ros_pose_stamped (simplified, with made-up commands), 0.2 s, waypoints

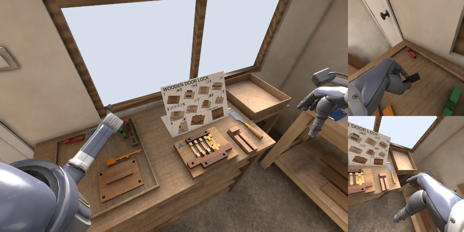R 530 -238 409, 0 0 -100, 100 0 0, 96, tips 15 -12 123, 21 106 124, 4 106 125, -13 107 122, -28 104 102. L 424 549 82, 24 18 -95, 47 -88 -4, 3, tips 15 -35 124, 15 -61 126, 6 -44 70, -10 -40 61, -21 -40 56. Base. Head 20 45. Camera 110 28 730, 66 24 -71, 34 -94 0
right_pose: {position: {x: 0.5295, y: -0.2384, z: 0.4090}, orientation: {x: -0.707, y: -0.707, z: 0.001, w: 0.000}}
right_gripper: {position: 0.0960}
right_thumb: {thumb_x: 0.0150, thumb_y: -0.0121, thumb_z: 0.1231}
right_index: {index_x: 0.0211, index_y: 0.1056, index_z: 0.1242}
right_middle: {middle_x: 0.0040, middle_y: 0.1063, middle_z: 0.1253}
right_ring: {ring_x: -0.0125, ring_y: 0.1067, ring_z: 0.1216}
right_little: {little_x: -0.0281, little_y: 0.1044, little_z: 0.1022}
left_pose: {position: {x: 0.4243, y: 0.5494, z: 0.0822}, orientation: {x: -0.960, y: -0.235, z: -0.140, w: 0.057}}
left_gripper: {position: 0.0027}
left_thumb: {thumb_x: 0.0148, thumb_y: -0.0346, thumb_z: 0.1243}
left_index: {index_x: 0.0154, index_y: -0.0608, index_z: 0.1256}
left_middle: {middle_x: 0.0060, middle_y: -0.0438, middle_z: 0.0697}
left_ring: {ring_x: -0.0099, ring_y: -0.0401, ring_z: 0.0614}
left_little: {little_x: -0.0211, little_y: -0.0401, little_z: 0.0559}
base: {forward: 0.0000, left: 0.0000, turn_left: 0.000}
head: {pan: 0.342, tilt: 0.788}

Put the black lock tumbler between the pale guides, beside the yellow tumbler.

right_pose: {position: {x: 0.5299, y: -0.2386, z: 0.4090}, orientation: {x: -0.707, y: -0.707, z: 0.001, w: 0.001}}
right_thumb: {thumb_x: 0.0149, thumb_y: -0.0120, thumb_z: 0.1231}
left_pose: {position: {x: 0.4416, y: 0.4954, z: 0.1030}, orientation: {x: -0.982, y: -0.117, z: -0.145, w: 0.040}}
left_gripper: {position: 0.0000}
left_thumb: {thumb_x: 0.0157, thumb_y: -0.0439, thumb_z: 0.1216}
left_index: {index_x: 0.0163, index_y: -0.0533, index_z: 0.1230}
left_middle: {middle_x: 0.0060, middle_y: -0.0438, middle_z: 0.0667}
left_ring: {ring_x: -0.0100, ring_y: -0.0401, ring_z: 0.0597}
left_little: {little_x: -0.0207, little_y: -0.0405, little_z: 0.0539}
base: {forward: -0.0001, left: 0.0002, turn_left: 0.000}
